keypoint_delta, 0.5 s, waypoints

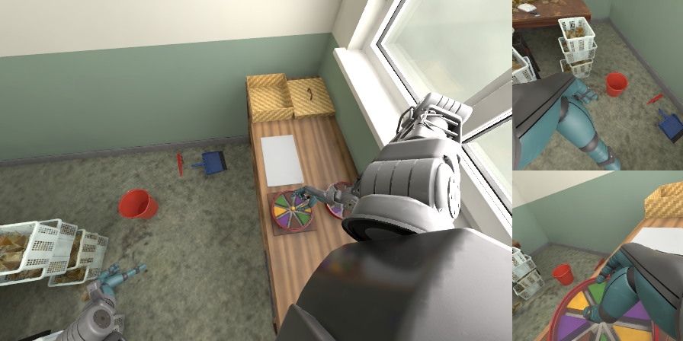R 180 794 215, -67 65 -36, -48 0 88, 28, tips 15 17 125, 15 76 125, 6 44 71, -10 40 64. L -424 680 -33, 23 81 55, 96 -29 2, 96, tips 15 12 123, 21 -106 124, 4 -106 125, -13 -107 122. Base. Camera 910, 0 90 43, 100 0 0

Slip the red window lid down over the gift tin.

R519439556495492493491491501t500500500i500500501m500500503r500500502 L500500501 B500500500
